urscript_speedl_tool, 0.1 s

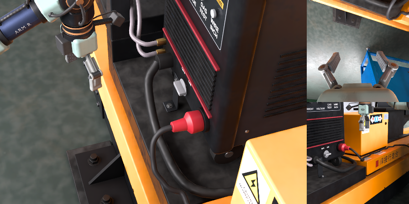R -142 821 813, 0 100 0, 58 0 -82, 96. Base. Camera 1594, 1 75 67, 100 -2 0

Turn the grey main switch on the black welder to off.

speedl(in_tool([0.001, 0.002, 0.065, 0.00, 0.00, 0.00]), a=5)
rq_move(0)
set_base([0.000, 0.000, 0.00])
